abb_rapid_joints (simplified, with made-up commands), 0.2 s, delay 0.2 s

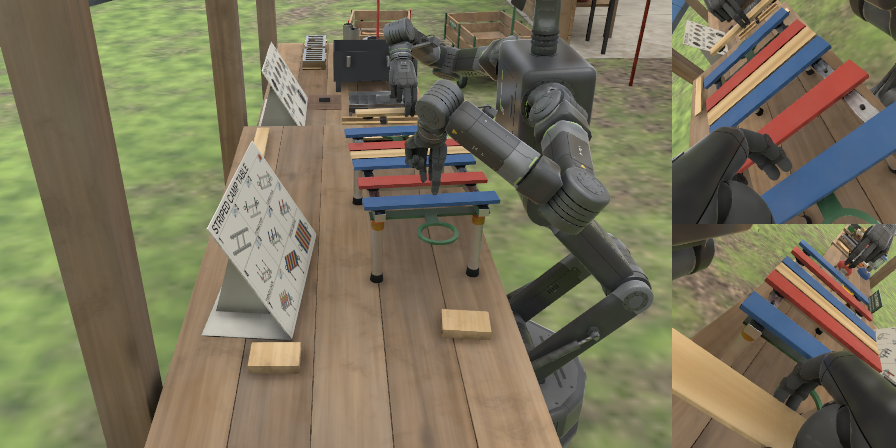R joints 48 62 -25 125 112 -90 -37, 310 -211 1019, -1 3 -100, -7 100 3, 40, tips 15 19 124, 23 74 125, 7 74 125, -10 42 56, -22 42 51. L joints 44 80 -13 113 119 -99 -48, 314 349 1068, 0 10 -99, -9 99 10, 58, tips 15 -10 124, 24 -83 125, 6 -84 125, -10 -40 66, -22 -39 60. Torso joints 282. Base. Camera 507 1628 1717, 1 -86 -51, -100 0 -1
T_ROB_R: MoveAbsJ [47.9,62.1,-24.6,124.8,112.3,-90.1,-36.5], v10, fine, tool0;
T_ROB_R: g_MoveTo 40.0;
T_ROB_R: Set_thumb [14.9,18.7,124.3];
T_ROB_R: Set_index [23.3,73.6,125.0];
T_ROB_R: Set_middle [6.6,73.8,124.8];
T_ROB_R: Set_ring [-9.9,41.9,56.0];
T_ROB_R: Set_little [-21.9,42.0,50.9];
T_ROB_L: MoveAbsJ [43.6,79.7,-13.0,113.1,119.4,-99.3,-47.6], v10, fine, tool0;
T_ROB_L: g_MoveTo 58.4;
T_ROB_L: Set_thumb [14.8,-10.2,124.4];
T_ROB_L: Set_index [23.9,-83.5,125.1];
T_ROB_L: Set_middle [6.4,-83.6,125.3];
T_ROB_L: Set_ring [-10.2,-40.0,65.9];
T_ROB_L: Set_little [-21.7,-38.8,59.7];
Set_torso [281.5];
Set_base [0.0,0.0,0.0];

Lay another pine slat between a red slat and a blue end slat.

T_ROB_R: MoveAbsJ [66.1,39.5,-38.1,122.2,102.8,-92.3,-16.8], v500, fine, tool0;
T_ROB_R: g_MoveTo 24.9;
T_ROB_R: Set_thumb [16.1,36.1,121.2];
T_ROB_R: Set_index [22.4,64.5,123.2];
T_ROB_R: Set_middle [6.4,65.8,122.7];
T_ROB_R: Set_ring [-10.4,41.4,56.6];
T_ROB_R: Set_little [-21.6,42.0,50.7];
T_ROB_L: MoveAbsJ [43.4,79.7,-12.9,113.1,119.5,-99.2,-47.7], v10, fine, tool0;
T_ROB_L: g_MoveTo 58.8;
T_ROB_L: Set_thumb [14.7,-10.3,124.4];
T_ROB_L: Set_index [23.9,-83.6,125.0];
T_ROB_L: Set_middle [6.4,-83.7,125.1];
T_ROB_L: Set_ring [-10.3,-40.0,65.8];
T_ROB_L: Set_little [-21.5,-38.8,59.8];
Set_base [0.0,0.1,0.0];
